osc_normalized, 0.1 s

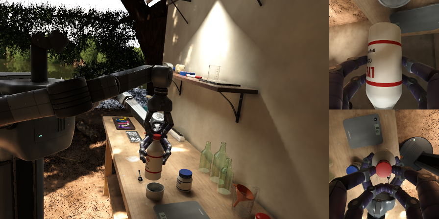R 478 263 1202, 0 -2 -100, -80 -60 1, 28, tips 22 -24 175, 22 23 175, -22 6 175, -22 -7 175. L 491 245 1093, 41 -82 -40, 89 45 0, 66, tips 22 42 176, 22 -42 176, -22 -41 176, -22 42 175. Camera 918 -629 1537, -41 89 -22, 89 44 11

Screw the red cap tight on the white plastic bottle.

[0.024, 0.008, 0.000, -0.005, -0.007, -0.284, 0.83, 0.000, 0.000, 0.000, 0.000, 0.000, 0.000, 0.000, 0.000, 0.000, 0.000, 0.000, 0.000, 0.000, 0.000, 0.000, 0.000, 0.000, 0.000, 0.33, 0.000, 0.000, 0.000, 0.000, 0.000, 0.000, 0.000, 0.000, 0.000, 0.000, 0.000, 0.000]
